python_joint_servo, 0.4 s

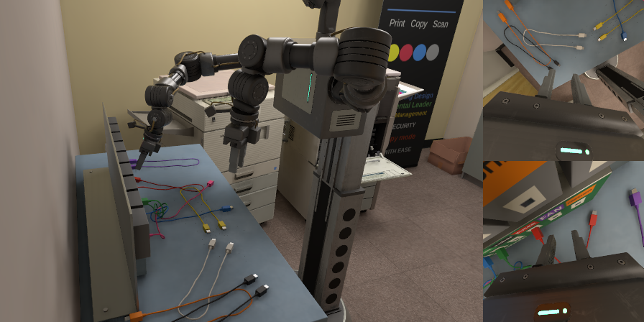R joints 82 22 -102 77 -65 -26 158, 659 -217 121, 39 -10 -91, -27 -96 -1, 32. L joints 125 47 -117 116 -74 19 113, 480 322 351, 6 -6 -100, -70 -72 0, 32. Torso joints 876. Base. Camera 827 1155 789, -36 -83 -43, -93 37 6
right.servo_j([1.427, 0.392, -1.773, 1.349, -1.135, -0.462, 2.766])
right.gripper.move(0.032)
left.servo_j([2.186, 0.820, -2.048, 2.028, -1.299, 0.329, 1.968])
left.gripper.move(0.032)
torso.move(0.876)
base.move(0.000, 0.000, 0.000)

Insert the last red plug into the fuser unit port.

right.servo_j([1.359, 0.445, -1.765, 1.242, -1.169, -0.509, 2.970])
left.servo_j([2.182, 0.821, -2.050, 2.026, -1.297, 0.325, 1.966])
torso.move(0.877)
